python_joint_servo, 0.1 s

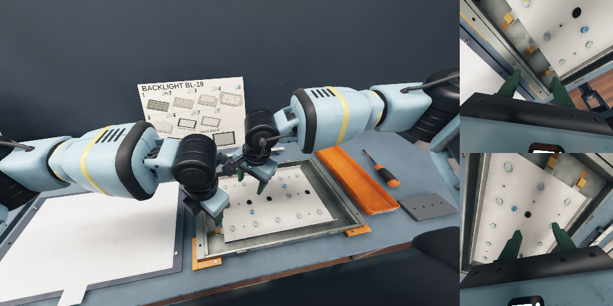R joints 127 34 -108 114 -85 75 128, 438 -125 88, 1 1 -100, 77 64 1, 62. L joints 113 17 -92 115 88 -89 49, 369 10 90, 1 0 -100, -76 -65 0, 62. Torso joints 430. Base. Head -10 45. Camera 181 -14 493, 70 -13 -70, -18 -98 0
right.servo_j([2.215, 0.586, -1.893, 1.986, -1.480, 1.307, 2.235])
right.gripper.move(0.062)
left.servo_j([1.970, 0.291, -1.601, 2.011, 1.531, -1.545, 0.852])
left.gripper.move(0.062)
torso.move(0.430)
base.move(0.000, 0.000, 0.000)
head.move(-0.178, 0.780)

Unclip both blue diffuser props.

right.servo_j([2.216, 0.583, -1.893, 1.986, -1.480, 1.308, 2.237])
left.servo_j([1.970, 0.294, -1.601, 2.014, 1.531, -1.545, 0.853])
base.move(0.003, -0.029, 0.000)
